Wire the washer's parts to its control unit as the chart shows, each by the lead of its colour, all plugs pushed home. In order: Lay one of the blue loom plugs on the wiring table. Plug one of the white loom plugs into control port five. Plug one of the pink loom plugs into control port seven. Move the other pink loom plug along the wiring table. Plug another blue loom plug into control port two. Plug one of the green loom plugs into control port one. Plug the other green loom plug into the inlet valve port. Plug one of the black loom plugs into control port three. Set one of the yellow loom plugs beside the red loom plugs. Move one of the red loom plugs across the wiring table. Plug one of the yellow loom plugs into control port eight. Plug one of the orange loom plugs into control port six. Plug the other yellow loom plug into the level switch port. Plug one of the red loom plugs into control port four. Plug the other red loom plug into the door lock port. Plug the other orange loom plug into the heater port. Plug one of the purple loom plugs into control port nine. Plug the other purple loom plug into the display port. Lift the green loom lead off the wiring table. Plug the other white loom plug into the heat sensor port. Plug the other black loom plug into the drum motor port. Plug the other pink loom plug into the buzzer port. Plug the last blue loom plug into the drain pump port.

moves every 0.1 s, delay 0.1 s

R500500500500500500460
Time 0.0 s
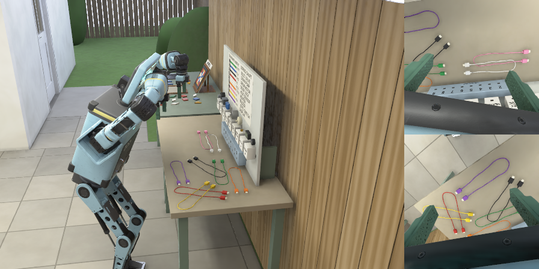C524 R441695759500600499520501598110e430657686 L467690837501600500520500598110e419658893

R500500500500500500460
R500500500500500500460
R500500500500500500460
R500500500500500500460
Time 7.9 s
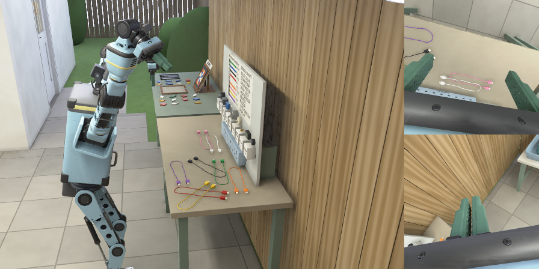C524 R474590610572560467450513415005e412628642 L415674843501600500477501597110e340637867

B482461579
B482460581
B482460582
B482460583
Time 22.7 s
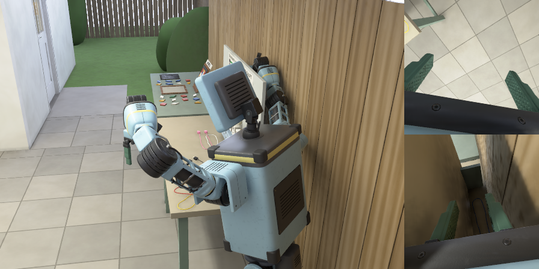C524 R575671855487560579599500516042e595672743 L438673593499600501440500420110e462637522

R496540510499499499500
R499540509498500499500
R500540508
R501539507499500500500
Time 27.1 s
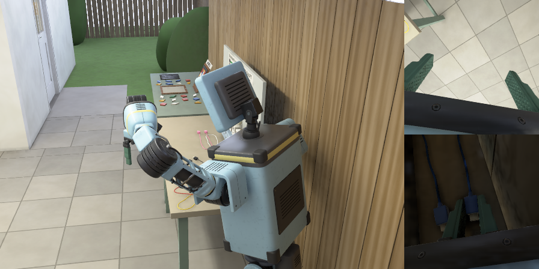C524 R581784851496571570600497508019e596717741 L438674593499600501440500420110e462637522

R496490502499499500500
R493479505498497500500
R491468507499497501500
R490461509500497501500
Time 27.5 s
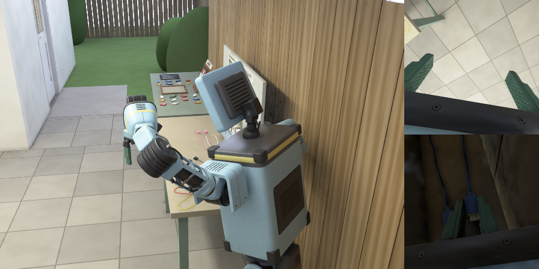C524 R578776853493572569599498511019e597714742 L438674593499600501440500420110e462637522

R492456511501497500500
R494455512502498500500
R496454511502498501500
R498453510503499501500
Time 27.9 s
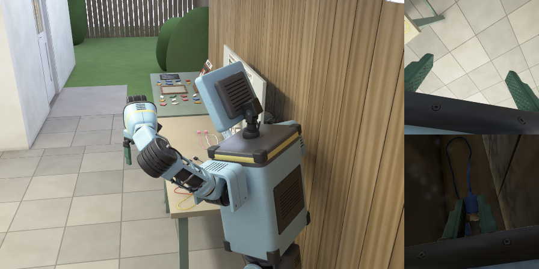C524 R575756857490571570599498515019e596706744 L438674593499600501440500420110e462637522

R498453509503499501500
R497453508503499500500
R496453507503500500500
R496453506503500501500
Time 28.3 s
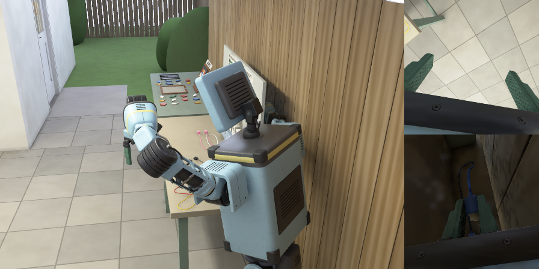C524 R574736861489567573599498516019e596698745 L438674593499600501440500420110e462637522

R497453504503500501500
R500453503503500501500
R502453501502500501500
R502453500502500501500
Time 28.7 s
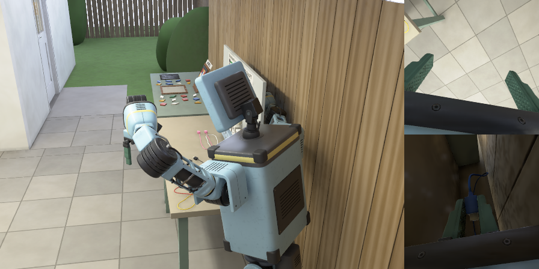C524 R574715862488565575599499516019e596690746 L438674593499600501440500420110e462637522

R501452499503500501500
R500453497
R499453494502500500500
R498453492502500500500
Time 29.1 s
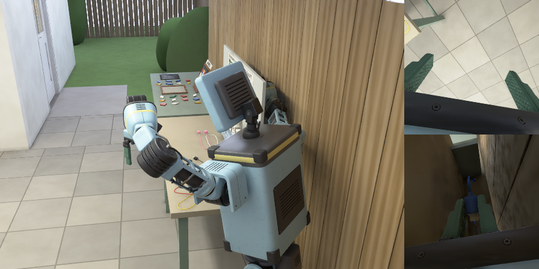C524 R574694860487562577599500517019e595681745 L438674593499600501440500420110e462637522

R499454491502500501500
R500454491
R503454489502500500500
R505455488502501500500
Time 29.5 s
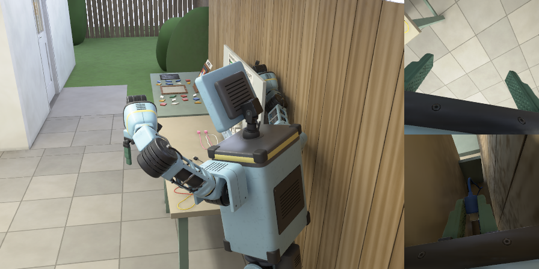C524 R574674856486560579599500517019e595673744 L438674593499600501440500420110e462637522

R505456486
R502455484501500500500
R501457482
R500457480501500500500
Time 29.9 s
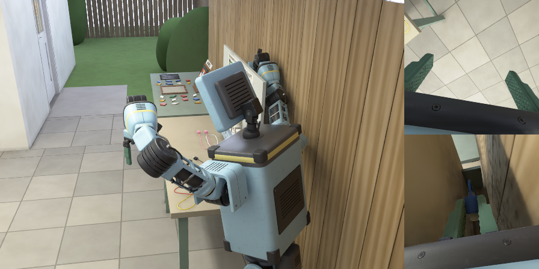C524 R576655849487559580599500517019e595664741 L438674593499600501440500420110e462637522

R501458479501500500500
R504459478501501499500
R505459477501501499500
R506461476501501500500
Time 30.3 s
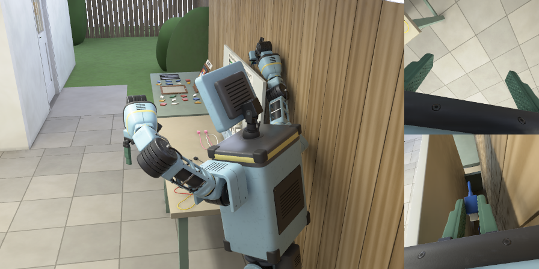C524 R577637839487558581599499516019e595656738 L438674593499600501440500420110e462637522

R505462474
R504463472
R504464471500500501500
R504464469
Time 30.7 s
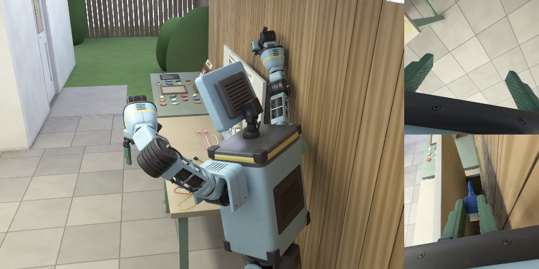C524 R579621827487557581599500516019e595648733 L438674593499600501440500420110e462637522

R506466468500501501500
R506468467500501501500
R504470466499500502500
R501470464498500504500
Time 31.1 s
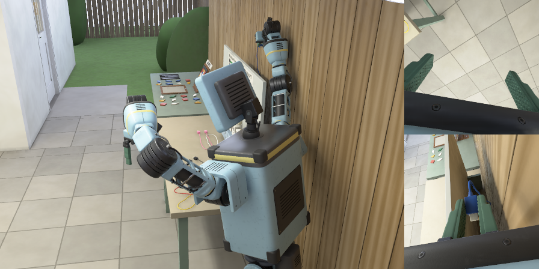C524 R581606813486557581599502515019e596640728 L438674593499600501440500420110e462637522

R498472462497500505500
R495474461497500505500
R495477462497499504500
R497480465497499504500
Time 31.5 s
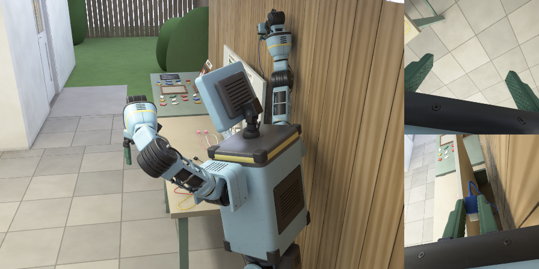C524 R579595796482559579598510516019e595632721 L438674593499600501440500420110e462637522

R499485473498499503500
R499489481498500502500
R499495491499500501500
hold
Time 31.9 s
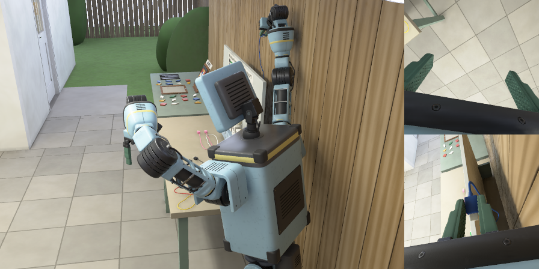C524 R579590787479560577598513516019e595628717 L438674593499600501440500420110e462637522

hold
hold
hold
hold
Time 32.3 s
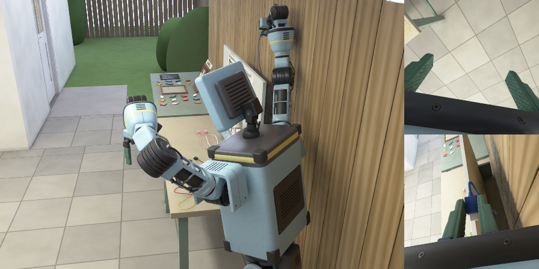C524 R579590787479560577598513516019e595629717 L438674593499600501440500420110e462637522

hold
hold
hold
hold
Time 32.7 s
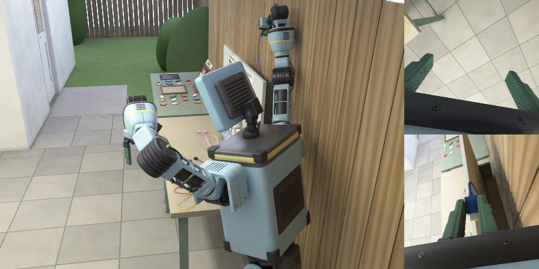C524 R579590787479560577598513516019e595629717 L438674593499600501440500420110e462637522

hold
hold
hold
hold
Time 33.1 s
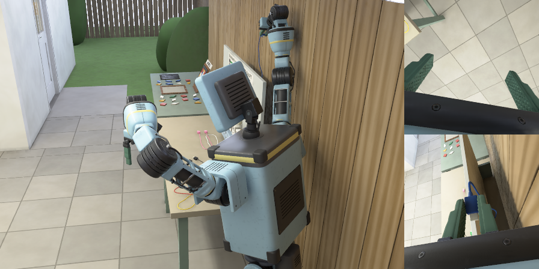C524 R579590787479560577598513516019e595629717 L438674593499600501440500420110e462637522

hold
hold
hold
hold
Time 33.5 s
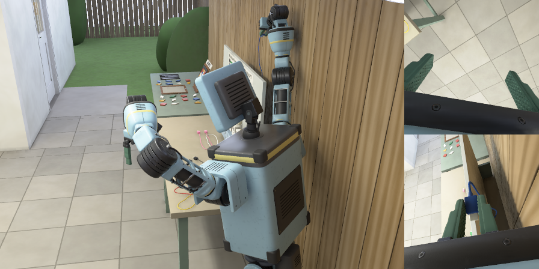C524 R579590787479560577598513516019e595629717 L438674593499600501440500420110e462637522

hold
hold
B499501500
B496504500
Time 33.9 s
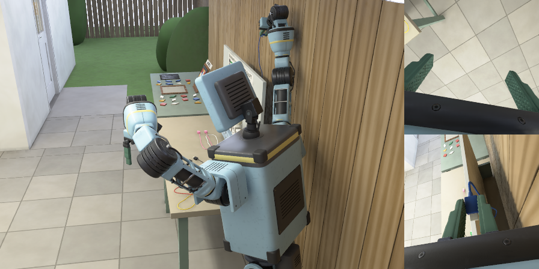C524 R579590787479560577598513516019e595629717 L438674593499600501440500420110e462637522

B492508500
B487513500
B483518500
B479523501
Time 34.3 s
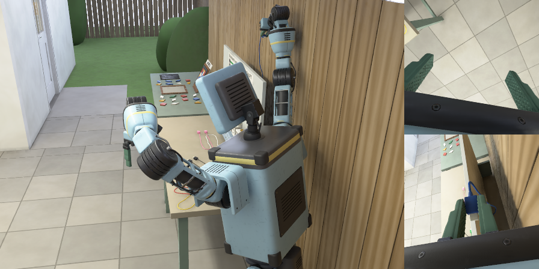C524 R580590781479560577598513516019e596629710 L439673586499600501440500420110e463637515

B476526501
B472529500
B470532500
B468534501
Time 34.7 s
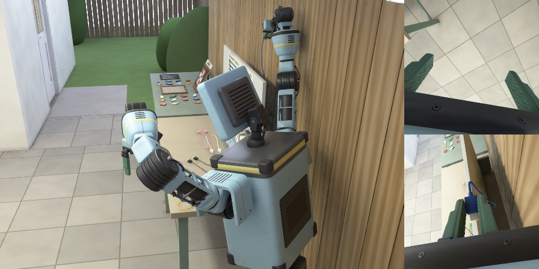C524 R582590763479560577598513516019e598629693 L441674569499600501440500420110e466637497

B466535501
B465536500
B465538500
B465537501
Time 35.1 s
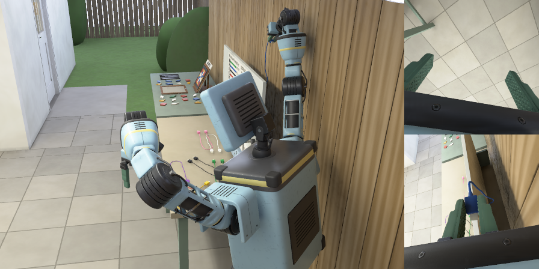C524 R584590741479560577598513516019e600629671 L444673547499600501440500420110e468637476

B466536501
B467534501
B469533500
B472530500
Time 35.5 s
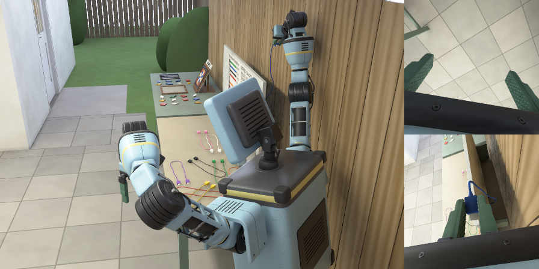C524 R586590720479560577598513516019e603629650 L446674525499600501440500420110e471637454

B475526500
B478523501
B482519501
B486515500
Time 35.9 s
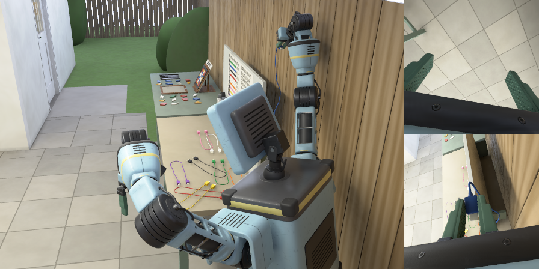C524 R588590706479560577598513517019e604629636 L448674511499600501440500420110e473637440

B491510500
B495505500
B500502500
B505503499
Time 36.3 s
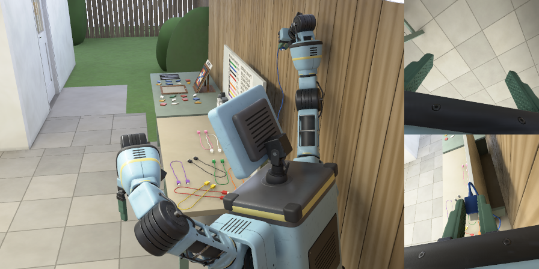C524 R588590702479560577598513517019e605629632 L448674507499600501440500420110e473637436

B510506497
B515509496
B520513495
B525516493
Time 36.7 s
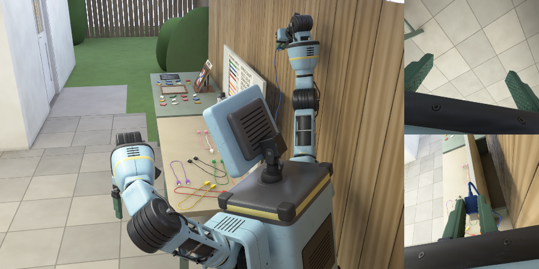C524 R583590703479560577598513516019e599629633 L441673509499600501440500420110e465637438

B530519492
B534522491
B538524490
B542526488
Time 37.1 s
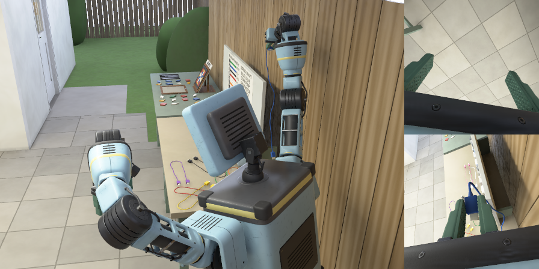C524 R571590704482560578598513513019e585629633 L424673514499600501437500422110e446637442

B547529487
B550531487
B552532486
B555534485
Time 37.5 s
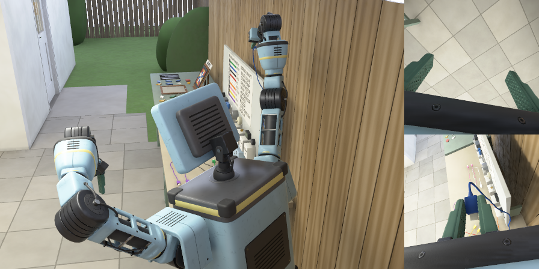C524 R553590705485560578599513509019e564629634 L398674522499600501434500425110e418637449

B558536485
B560537485
B561537484
B561537483
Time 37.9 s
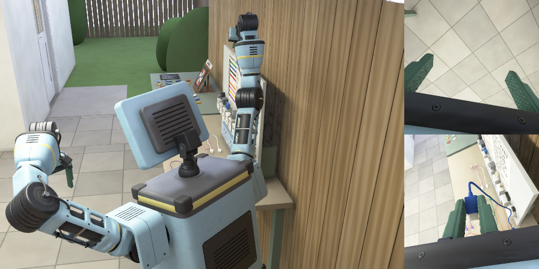C524 R531590708489560579599513504019e539629637 L368674532499600501431500428110e384637459

B563538483
B562538483
B561538484
B561538484
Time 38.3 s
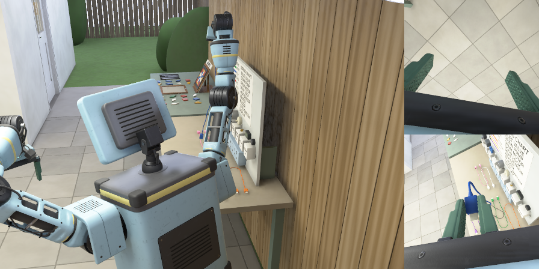C524 R509590713493560580599513499019e513629641 L337674546499600501427500431110e349637471

B560537484
B559536484
B556534485
B554533486
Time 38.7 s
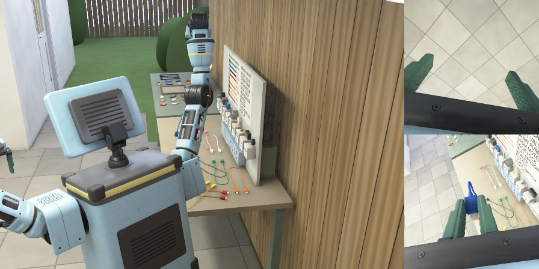C524 R488590718497560580599513494019e488629646 L308674559500600501424500435110e317637484

B550531487
B547529488
B544527488
B539525489
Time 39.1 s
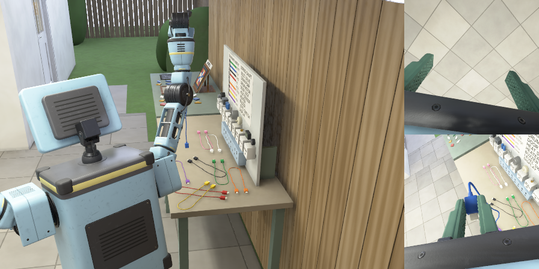C524 R470590723500560580599513490019e469629651 L285674571500600501422500438110e291637496

B535522490
B531519492
B526516493
B521514494
